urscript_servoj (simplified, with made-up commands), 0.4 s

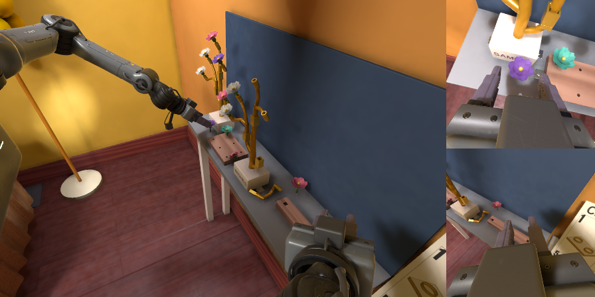R joints 10 57 -1 123 -47 -17 59, 552 -268 281, 78 47 -41, 59 -77 23, 27. L joints 85 70 -118 102 -16 -31 110, 582 420 76, 71 6 -70, 9 -100 0, 65. Torso joints 416. Base. Camera 304 -388 616, 32 70 -64, 90 -43 -3
right: servoj([0.1688, 0.9986, -0.0109, 2.1490, -0.8197, -0.3030, 1.0385])
right: rq_move(181)
left: servoj([1.4810, 1.2206, -2.0524, 1.7839, -0.2838, -0.5330, 1.9282])
left: rq_move(80)
set_torso([0.416])
set_base([0.000, 0.000, 0.0000])

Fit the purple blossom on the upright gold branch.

left: servoj([1.4291, 1.1379, -2.0464, 1.6665, -0.2427, -0.4945, 1.9331])
left: rq_move(88)
set_base([0.000, 0.000, -0.0001])
